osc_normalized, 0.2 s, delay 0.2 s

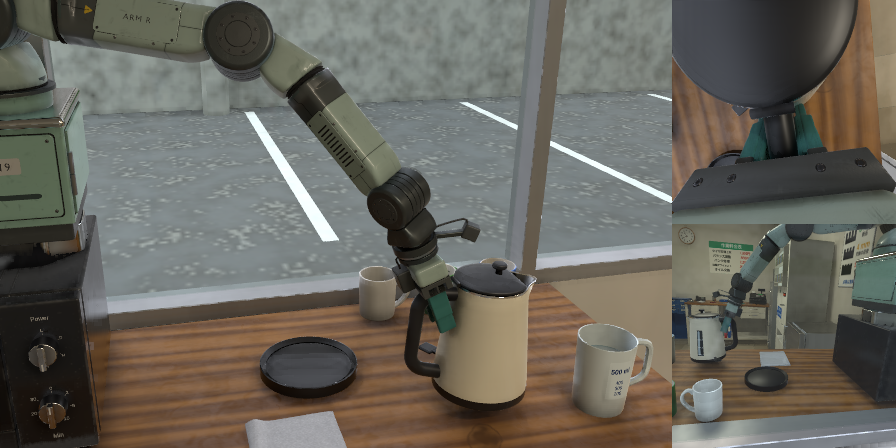R 646 -237 180, 36 -1 -93, 0 -100 1, 28. Camera 235 -1176 725, 23 91 -36, 97 -24 1

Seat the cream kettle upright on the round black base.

[0.000, 0.000, 0.000, -0.001, -0.011, 0.001, 1.00]
